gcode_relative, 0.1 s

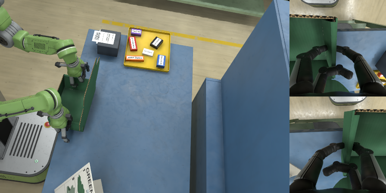R 398 -132 868, 17 1 -99, 1 100 1, 3, tips 19 11 138, 18 30 151, -18 -21 98, -18 -57 147. L 405 133 873, 19 9 -98, 2 99 10, 15, tips 19 -1 142, 18 -32 145, -18 22 98, -18 57 146. Base. Camera 642 -627 2064, 6 52 -85, 99 11 13

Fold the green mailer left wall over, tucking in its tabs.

T1 G91 G1 X0.0 Y0.0 Z0.0 A0.0 B0.0 C0.0 S0.0
T2 G91 G1 X0.9 Y-0.4 Z1.4 A-2.2 B-0.8 C-0.7 S0.1
T2 M100 (thumb) -0.1 -1.8 -1.0
